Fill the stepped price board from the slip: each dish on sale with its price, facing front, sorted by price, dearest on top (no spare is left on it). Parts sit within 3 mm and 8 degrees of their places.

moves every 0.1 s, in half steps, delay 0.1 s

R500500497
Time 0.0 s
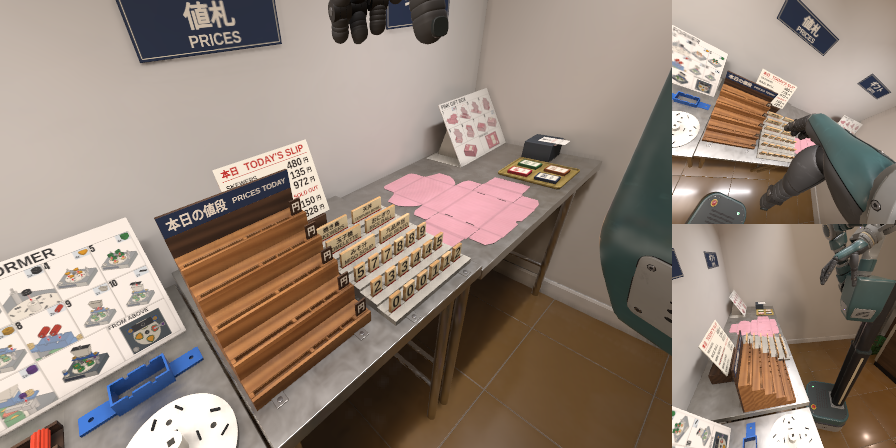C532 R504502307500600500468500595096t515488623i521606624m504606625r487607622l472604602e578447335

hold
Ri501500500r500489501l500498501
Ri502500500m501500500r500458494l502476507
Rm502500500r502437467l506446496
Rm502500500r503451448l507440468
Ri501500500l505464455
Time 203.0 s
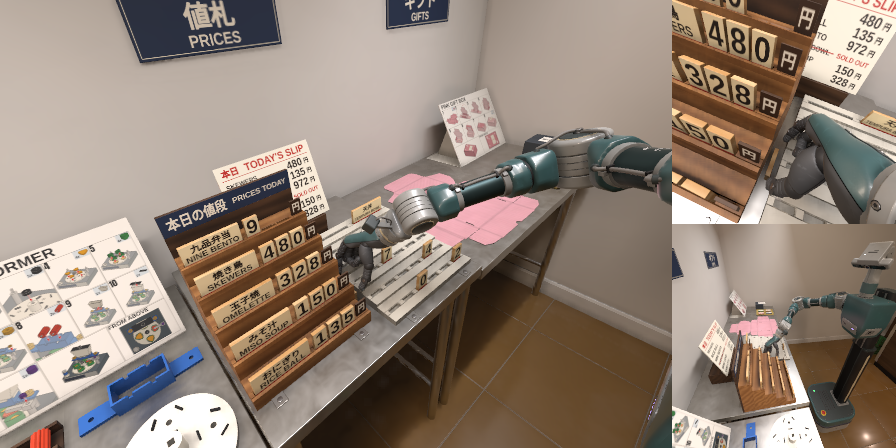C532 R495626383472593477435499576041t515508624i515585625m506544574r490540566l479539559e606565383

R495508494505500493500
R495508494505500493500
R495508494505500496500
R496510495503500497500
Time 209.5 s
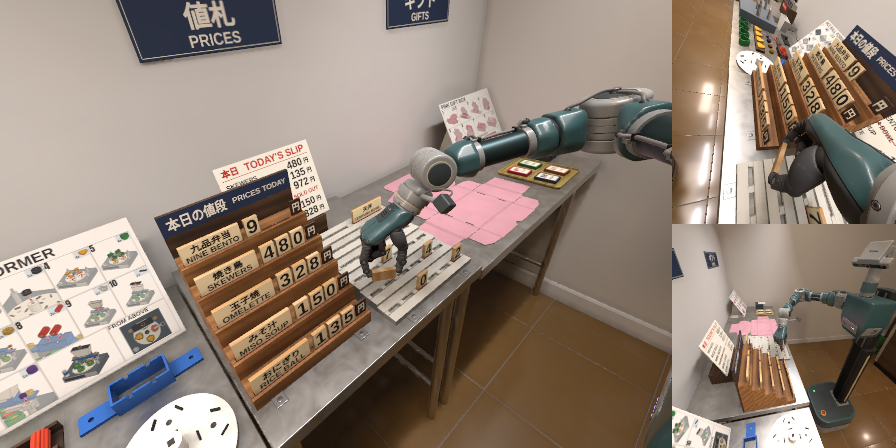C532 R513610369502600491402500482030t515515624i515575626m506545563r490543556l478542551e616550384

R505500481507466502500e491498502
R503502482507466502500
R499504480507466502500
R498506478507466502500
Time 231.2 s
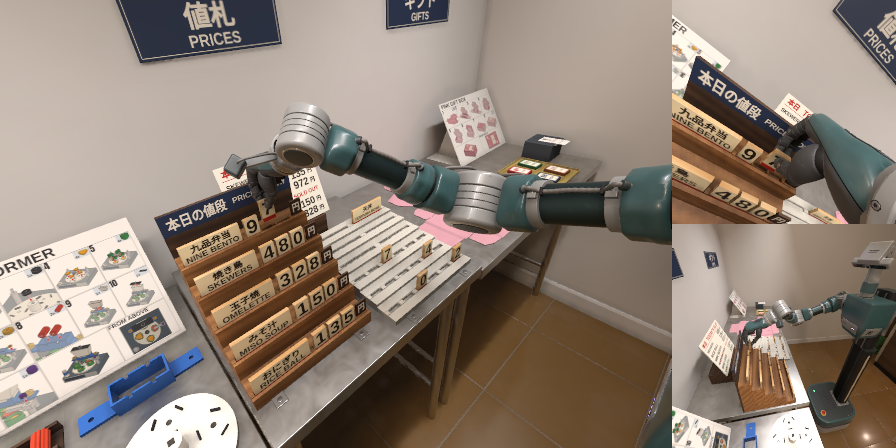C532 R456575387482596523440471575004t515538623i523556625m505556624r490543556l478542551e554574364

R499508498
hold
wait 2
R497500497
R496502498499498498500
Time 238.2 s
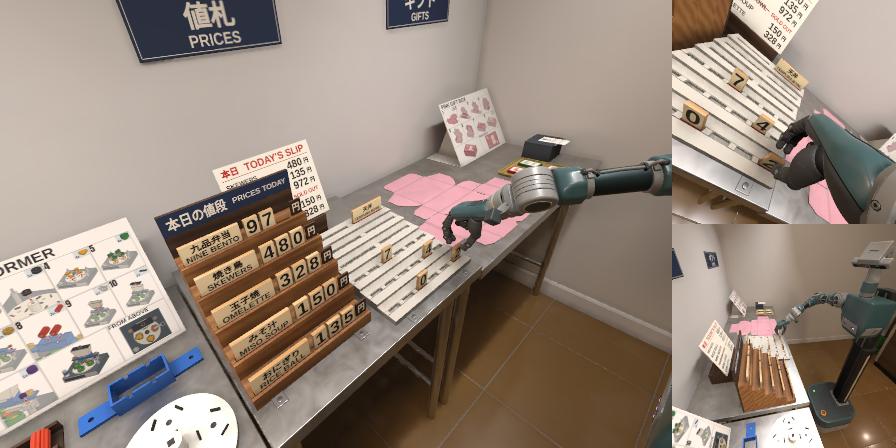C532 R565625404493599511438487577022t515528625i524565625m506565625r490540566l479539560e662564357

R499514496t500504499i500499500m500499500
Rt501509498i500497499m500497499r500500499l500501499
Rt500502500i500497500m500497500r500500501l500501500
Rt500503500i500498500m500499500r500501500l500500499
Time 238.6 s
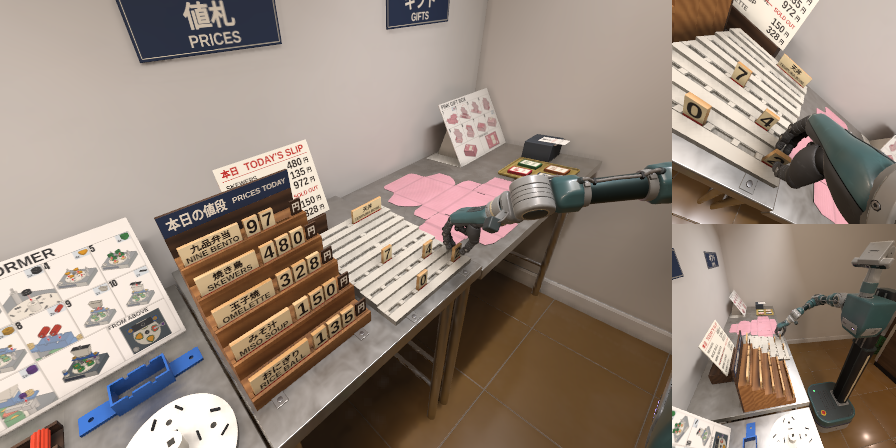C532 R564627404493599511437487577012t515535624i524562625m506562625r490540565l478539559e661566356

Rt500498501i500500501m500500501r500500501l501500501
Rt500503500i500496500m500496500
Rt500503500i500495500
Rt500504500i500494500m500495500
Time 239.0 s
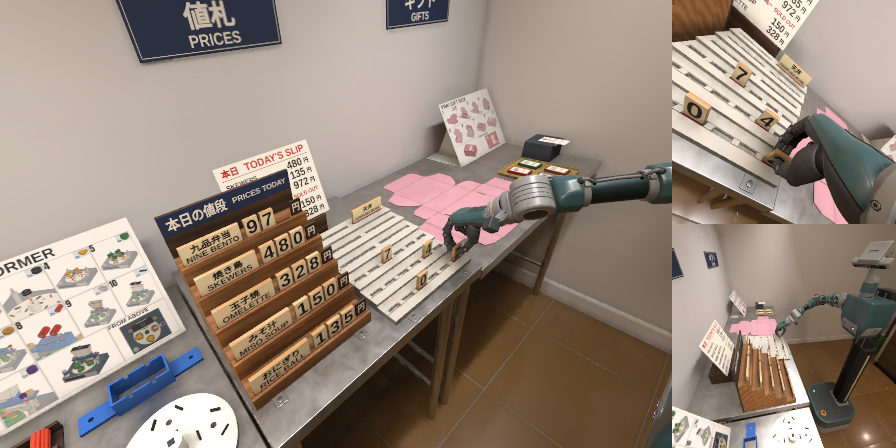C532 R564627404493599511437487577009t515535624i524559626m506560625r490540566l479539560e661566356

Rt500504500i500495500m500496500
Rt500499500i500499500m500495500
Rt500506498i499497499m500498499r500500499l500500499
Rt501513495i498494497m499496497r500500497l500500497
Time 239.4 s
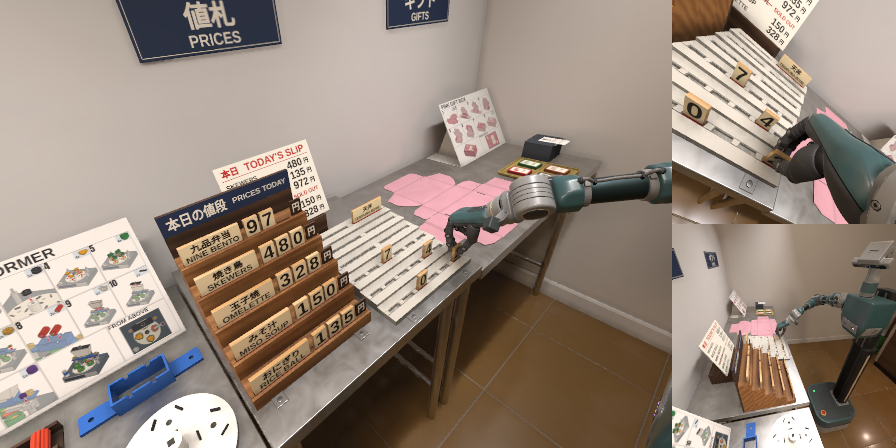C532 R564627404493599511437487577006t515535625i524556626m506556626r490540566l479539560e661566356

Rt502519493i498492496m499495496
R499496498t502517494m500494497r500500497l501500497
R497476497i499491497m500493497r500500497
R492454496r500500497l500500498
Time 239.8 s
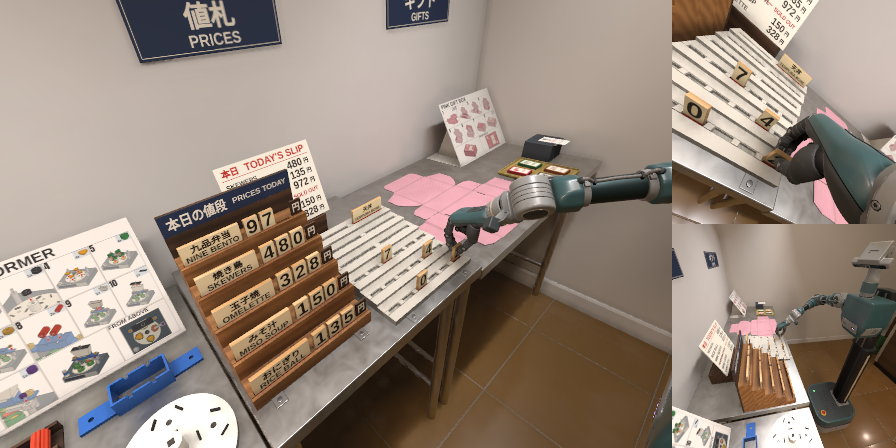C532 R564625404493599511438487577003t515538624i524556625m507557625r491540562l479539556e661565357

R474438493i498491497r500500497l500500498
R453432489
R430430487501500502500r500500497l500501498
R415432484503500503500
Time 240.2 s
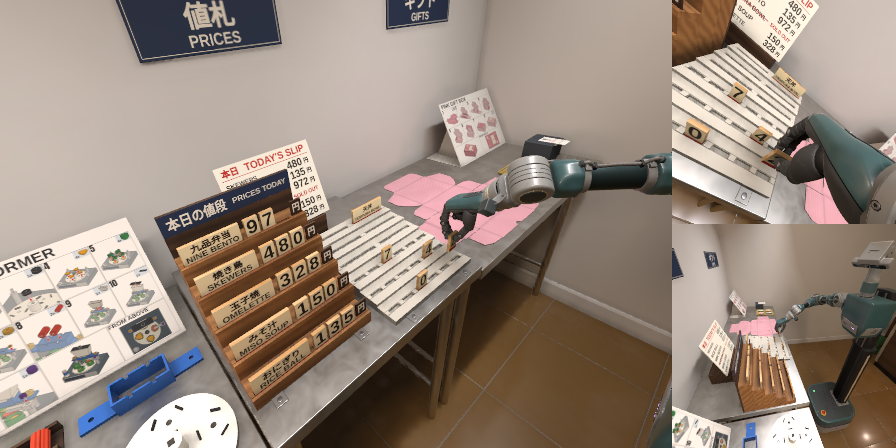C532 R557613403493599511438487577003t515538624i524556625m506557625r491540559l479540554e655571360

R407436480504500502500
R406440479505498503500r499501499l500501498e398550539
R406444479505500503500
R406446479505500503500
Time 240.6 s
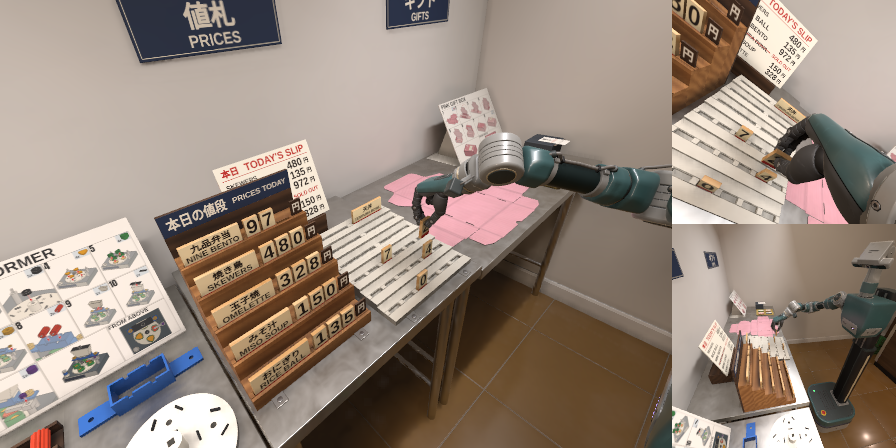C532 R537600399491599514438483576003t515538624i524556625m506557625r490540557l479541552e632584368

R403448478507500505500r500502499l500501499
R401448477505500506500
R401452477504500505500
R401454477505500503500
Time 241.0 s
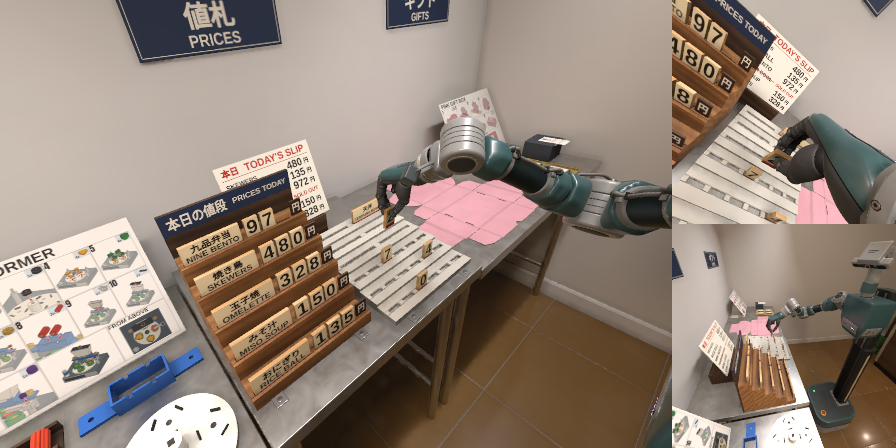C532 R516589395487598517439479576003t515538624i524556625m506557625r490542556l478542551e606587374

R400458478507500505500
R400460478507500505500
R398464479505500503500e402474497
R397468481504500505500e406470491
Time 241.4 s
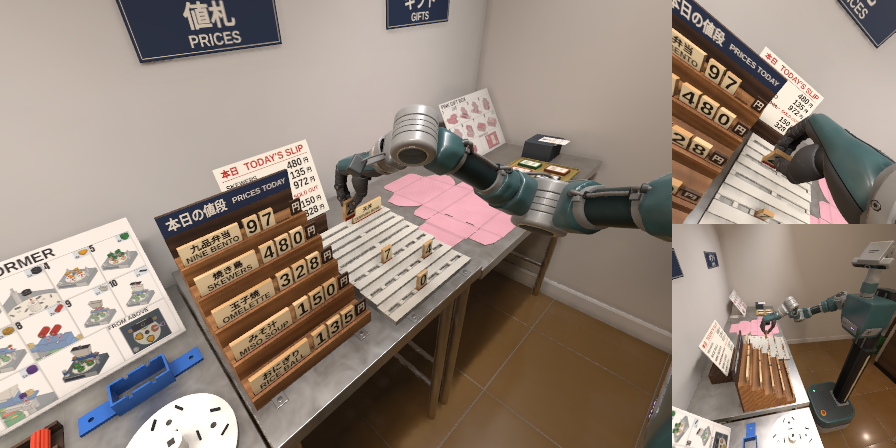C532 R493580391485597521439474575003t515538624i524556625m506557625r490542556l478542551e583583374

R398476485504500505500e411472485
R402486487e417474480
R414496495
R431504504503500503500
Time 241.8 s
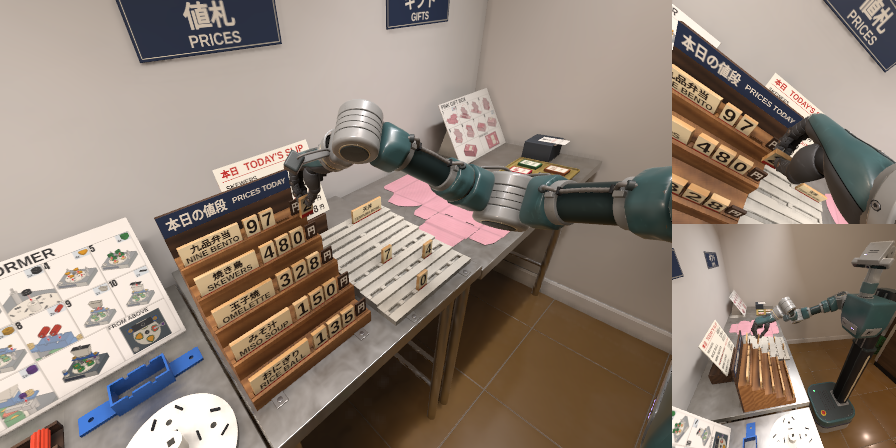C532 R469576389484596522440472575003t515538624i524556625m506557625r490542556l478542551e565577370

R454510514
R475514517
R490510510
hold
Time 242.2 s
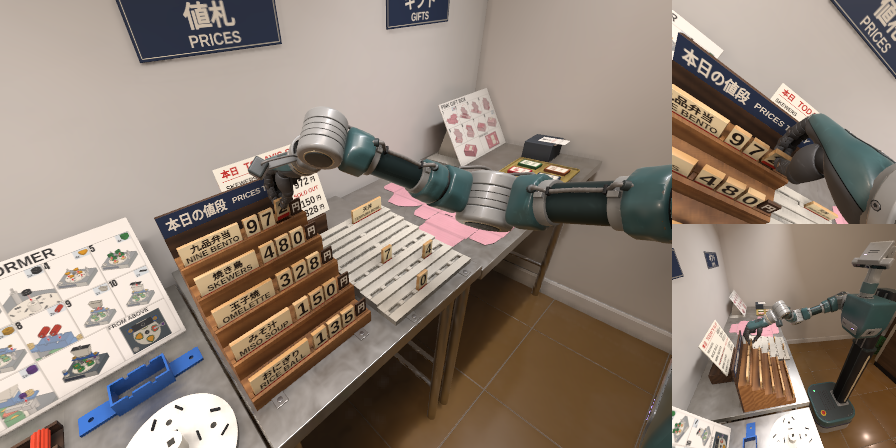C532 R462578392483596523440471575003t515538624i524556625m506557625r490542556l478542551e561576368

R500500497
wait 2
R500500497
hold
R502500496
hold
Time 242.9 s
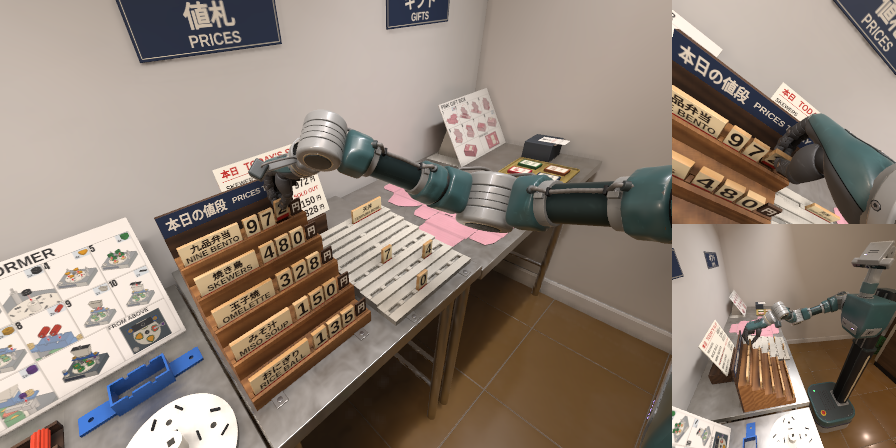C532 R462578392482596523440471575003t515538624i524556625m506557625r490542556l478542551e561576368

R500500497
hold
hold
R499500496499500498500
R499504498497502500500
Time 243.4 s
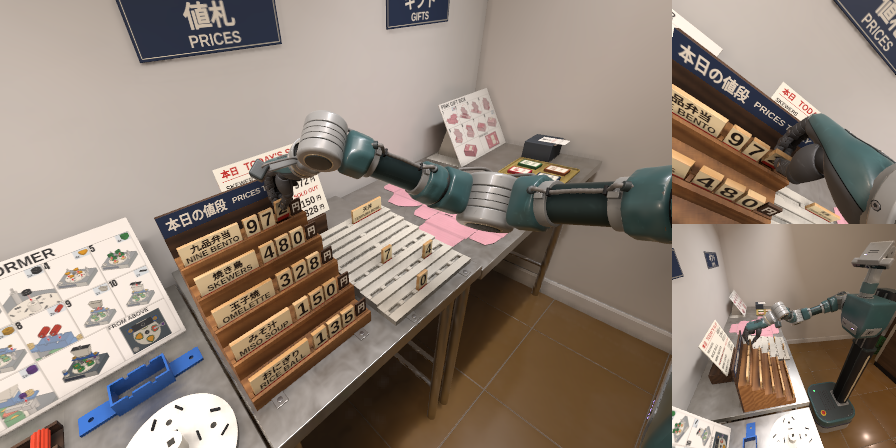C532 R462579392483596522440472575003t515538624i524556625m506557625r490542556l478542551e561576368

R499506498497502503500
R500510497
R500508497501500502500
R499508498505500503500
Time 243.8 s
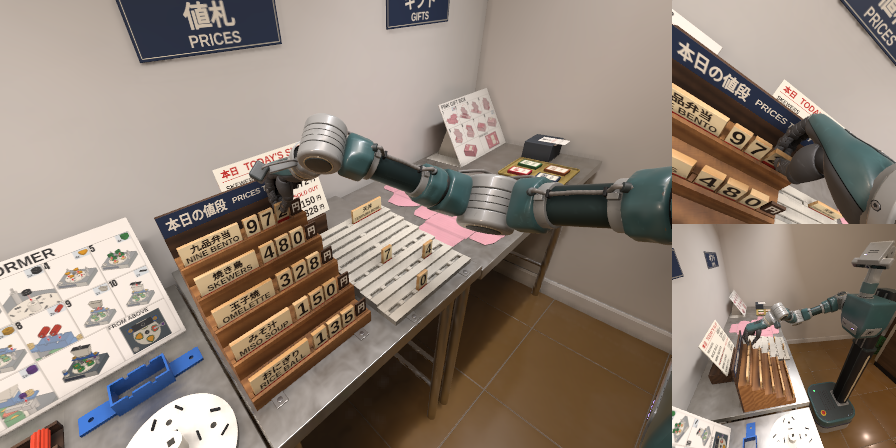C532 R462581393482596522441472576003t515538624i524556625m506557625r490542556l478542551e561578368

R497510500507500505500
R497510500505500503500
R497510500504500502500
R497510500
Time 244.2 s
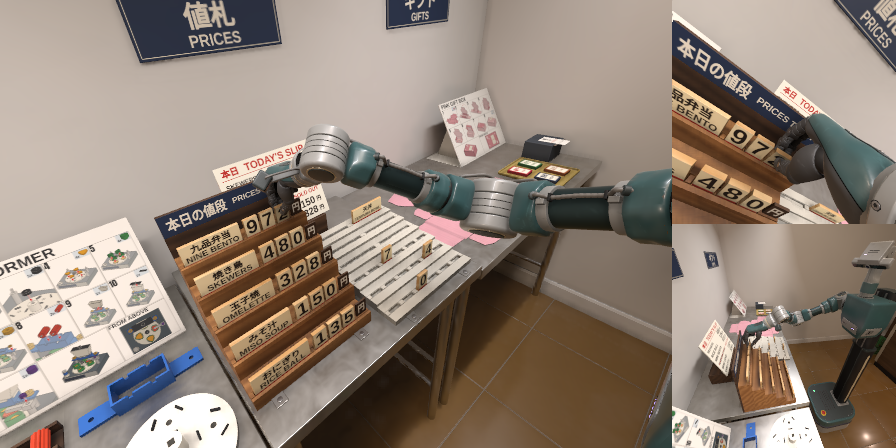C532 R462582393479594526442467574003t515538624i524556625m506557625r490542556l478542551e562579367

R500500497
R499498498
hold
hold
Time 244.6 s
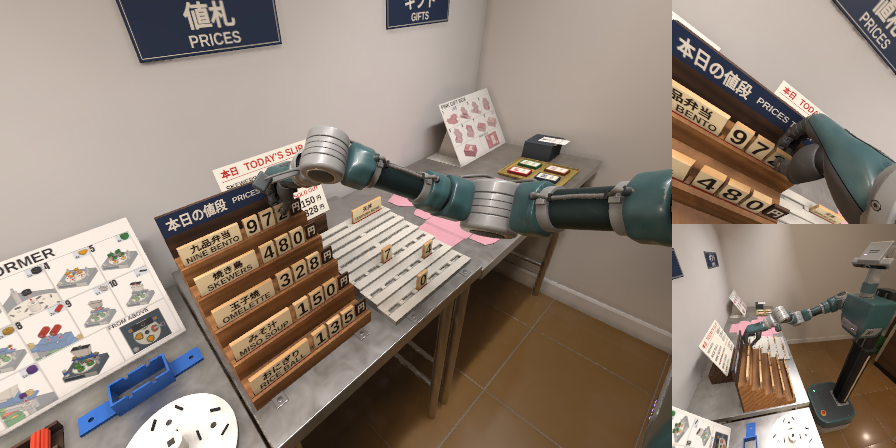C532 R462582393479594526442467574003t515538624i524556626m506557625r490542556l478542551e562579367

hold
R500500497
Rt502512496i499493498m499493497r500501500
R499500498501500502500t501505499i500497499m500497499
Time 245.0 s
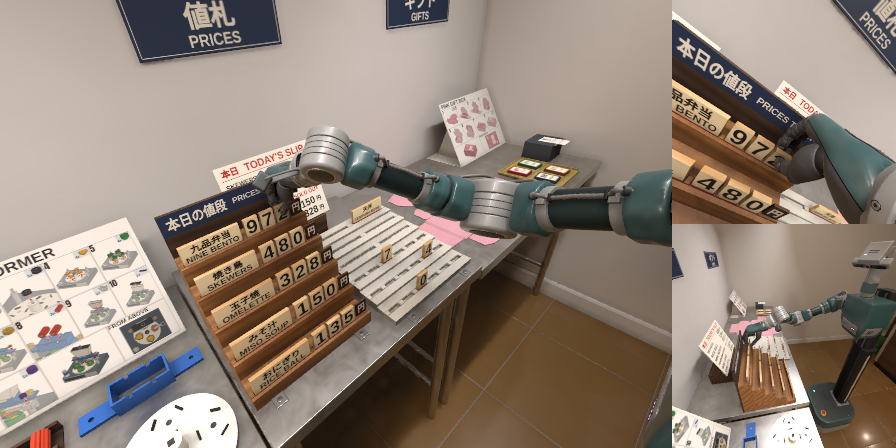C532 R462582393479594526442467574003t515538624i524556626m506557625r490542556l478542551e562579367

Rt500499500i500501500m500501500r500499500
Rt500499500r500499500
Rt500498500i499502500m500502500
Rt500498500i500502500m500502500
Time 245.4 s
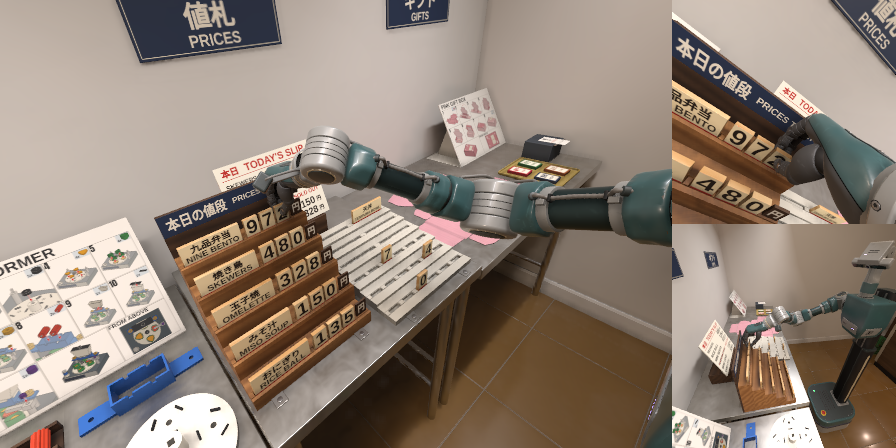C532 R462582393479594526442466574008t515536624i524558626m506559626r490542556l478542551e562580367

Rt500498500i500503500m500503500
Rm500502500r500500501l500499501
Rt500498500r500498503l501497503
Rr500499506l501498505
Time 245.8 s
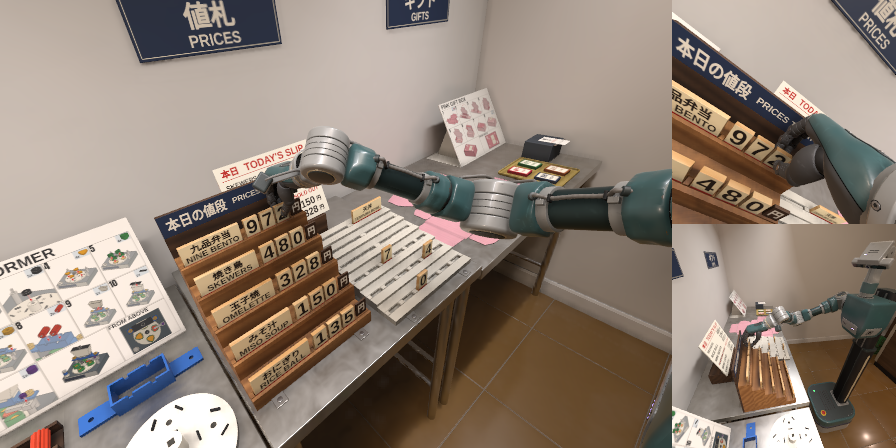C532 R462582393479594526442466574012t515534624i524561626m506561626r490541558l478541552e562580367

R500496497l500499503
R500478497t500499500r500500503l500501504
R501456494r500500502l500500503
R502440483r500500502
